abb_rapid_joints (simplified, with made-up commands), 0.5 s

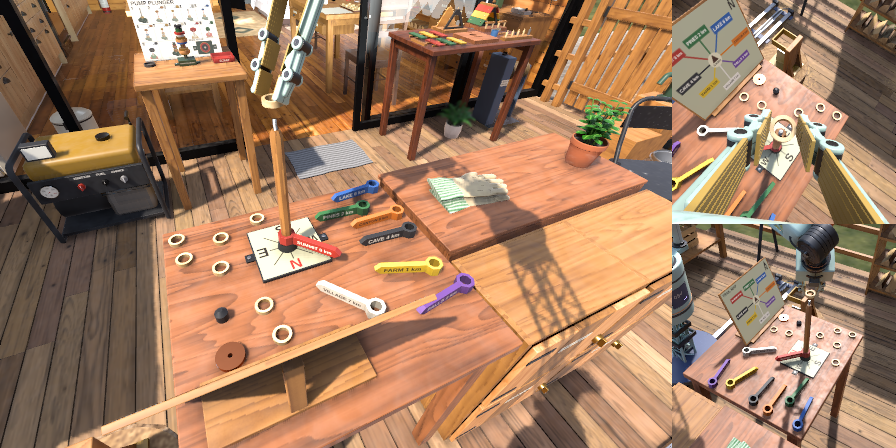R joints 9 50 57 24 93 48, 923 2 412, -25 46 -85, 87 49 1, 38. Torso joints 148. Base. Camera 350 144 617, 66 -32 -68, -41 -91 3
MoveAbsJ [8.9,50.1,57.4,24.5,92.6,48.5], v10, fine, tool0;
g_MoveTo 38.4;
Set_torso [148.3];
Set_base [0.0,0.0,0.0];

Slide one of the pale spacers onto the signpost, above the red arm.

MoveAbsJ [8.8,50.6,56.9,24.5,93.5,47.9], v10, fine, tool0;
g_MoveTo 29.3;
Set_base [0.0,0.1,0.0];
